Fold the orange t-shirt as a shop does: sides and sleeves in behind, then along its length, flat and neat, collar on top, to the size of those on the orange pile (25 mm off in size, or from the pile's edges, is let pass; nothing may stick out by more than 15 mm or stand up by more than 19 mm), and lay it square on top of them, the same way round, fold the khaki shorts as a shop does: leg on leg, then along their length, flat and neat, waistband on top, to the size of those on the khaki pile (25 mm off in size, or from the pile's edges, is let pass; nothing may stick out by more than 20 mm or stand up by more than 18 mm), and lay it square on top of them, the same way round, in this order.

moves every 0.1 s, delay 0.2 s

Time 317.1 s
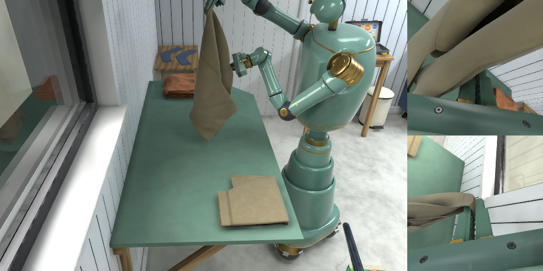C533 R502589631462554425441423475004e574600704 L519665638409540510486447584003e599693591

R502500501484499489500
R502501502484499489500 L501500499
R502501502485499489500 L501501499
R502500502485499489500
R502500502485500489500 L500500499
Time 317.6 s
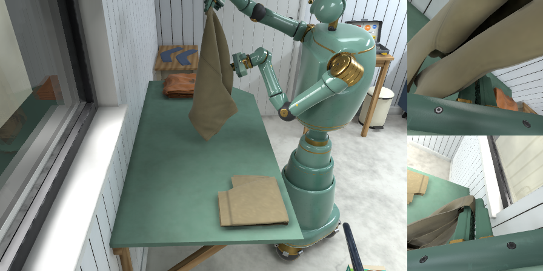C533 R503590632473537411426433495004e571609708 L520665638409540510486447584003e599693591

R502501502485500489500 L500500499
R502501502485500489500 L501500499
R502500502486500488500 L501501499
R503500502486500489500 L501501498
R502501502487501490500
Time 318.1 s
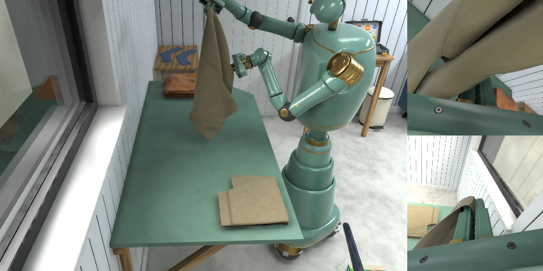C533 R503591634479517404413451511004e569620713 L519665638409540510486447584003e599693591

R501501502491500493500
hold
hold
R502498499
hold
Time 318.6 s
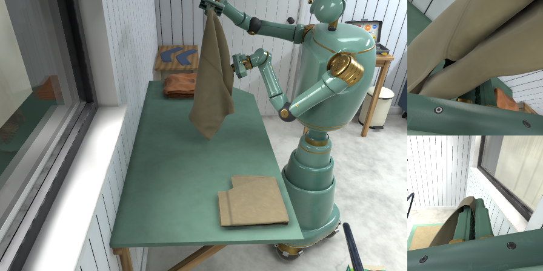C533 R503591634480504402408465518004e568628715 L519666637409540510486447584003e600694590

hold
Re502496504
R501499499e505489509
Re506481511
R501499500e507479512
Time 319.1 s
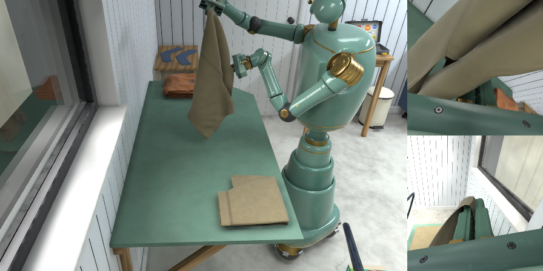C533 R503591634480504402408465517004e569627716 L520666637409540510486447584003e599694590

Re508480509 L501500500e500499500
Re508479507 Le499499498
R501500500e507480505
Re507479503
Re507479501
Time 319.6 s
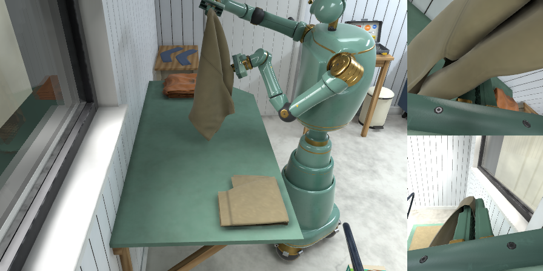C533 R503591634479504402408464518004e572616721 L520666637409540510485447584003e599694590

Re509477500
R501499500500500499500e508477497
R501499500e509478496
Re508479494
R501499500e508479492
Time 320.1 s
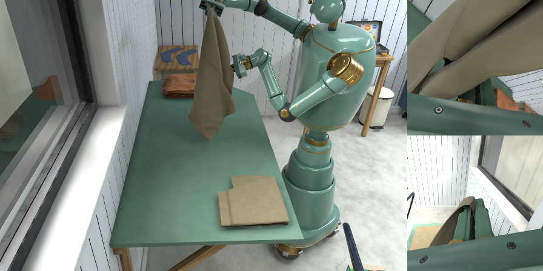C533 R503591634479505402408465518004e577605721 L520666637409540510486447584003e599694590

Re508480490
Re508480488
R501499500498501498500e507483490
R501500502494503495500e504496504 L501500499
R502502503491503491500 L501501498
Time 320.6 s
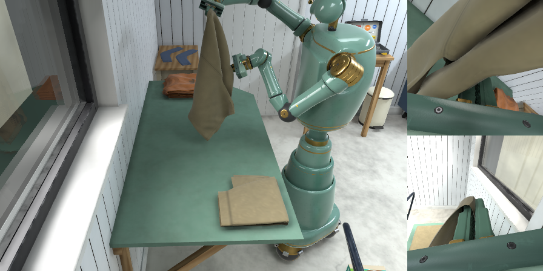C533 R503591634479504402408465518004e581593717 L519666637409540510486447584003e599694590

R503502505489504490500e500512520 L500501499
R504501504490504492500e502512521 L500501499
R504501504493506495500e504508518 L501502498
R504501504497507499500e507504516 L502503498501500500500
R504501504499507501500 L501503498
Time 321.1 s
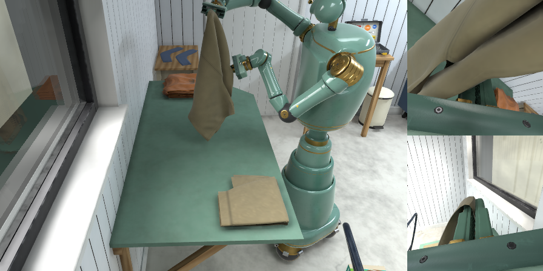C533 R504593636472492404406482529004e583595723 L519667637409540510486447584003e599694589

R504501504499508502500 L500502498
R503501503501511504500 L501502498
R502501503503513507500 L501501498
R503500502504513509500 L501501498
R503501502504513508500 L501501499500499499500
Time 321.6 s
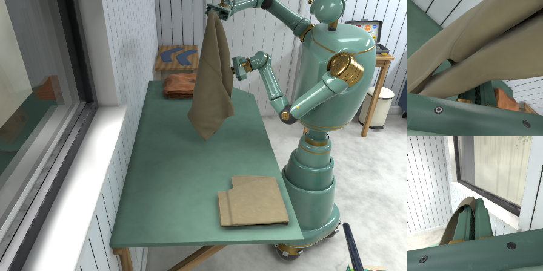C533 R505594638456491411413478545004e586598732 L520669636409540510485447583003e600695588

R503501503504513508500 L500502499
R503501504504514509500 L500502498
R502501505503515509500 L501502497501500500500
R502500507502515509500 L501502497
R502500508502515509500 L501502497
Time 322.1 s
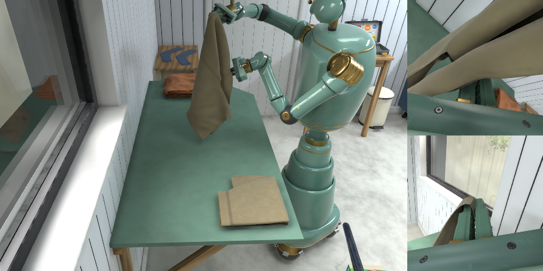C533 R507596640436490424432461562004e583616739 L520670635409541509484447583003e601696587

R502501507501514508500 L501502497
R502502506499510504500 L501502497501500499500
R503503507497507500500 L500501496501499499500
R503504508496506498500 L501500496
R502504508496505497500 L501500496501499500500
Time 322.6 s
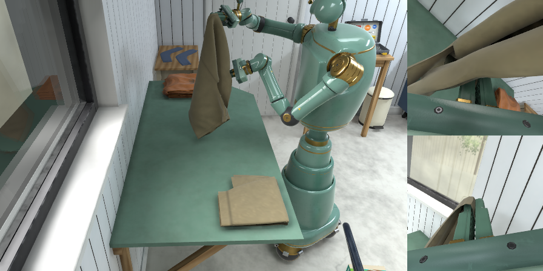C533 R507597644422484440453453575004e579632738 L520671633410542510484445582003e602697586

R502505508495504495500 L501499494502499499500
R502505508494504493500 L500497492503499499500
R502506508494504493500 L500496491503499499500
R502506509494504492500 L500495490503498499500e499499498
R502505509493504490500 L500494488504497498500
